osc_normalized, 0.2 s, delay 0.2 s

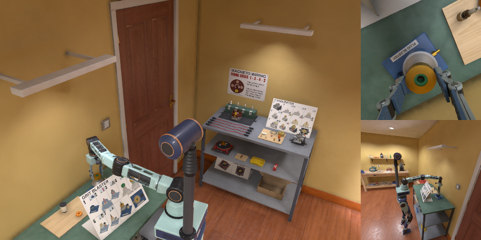R 710 -167 969, 3 0 -100, 40 92 1, 57. Base. Camera -416 1130 2307, 32 -82 -48, -93 -37 1

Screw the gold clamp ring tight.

[0.001, 0.002, 0.000, 0.000, 0.000, 0.000, 0.32, 0.000, 0.000, 0.000]
